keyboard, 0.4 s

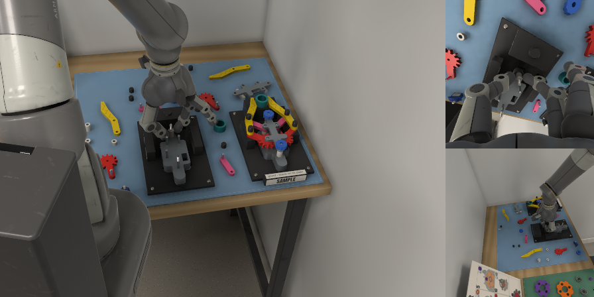R -79 803 855, 4 100 4, 82 -5 58, 15, tips 0 -21 175, 30 95 176, 0 17 178, -30 97 176. Base. Camera 1658, 4 71 70, 100 -5 0

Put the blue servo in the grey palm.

> r10 z5 index 0 21 -12 middle 0 3 0 ring 0 22 -14
